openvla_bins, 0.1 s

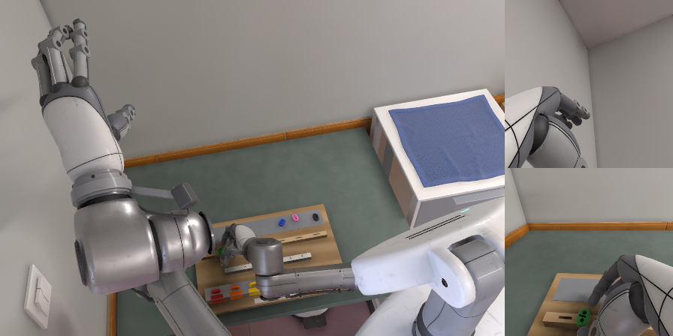R -84 232 1395, -53 54 66, 2 -76 64, 17, tips 16 27 123, 18 74 124, 7 47 80, -11 44 71. L -184 -118 622, -3 -64 77, 44 68 58, 104, tips 9 10 133, 25 -112 135, 6 -113 135, -11 -113 131. Base. Camera 1235, -8 -65 -76

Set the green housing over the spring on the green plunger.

128 129 128 128 131 132 43 128 128 128 128 128 128 128 128 128 128 128 128 128 128 128 128 128 128 255 128 128 128 128 128 128 128 128 128 128 128 128 128 128 128
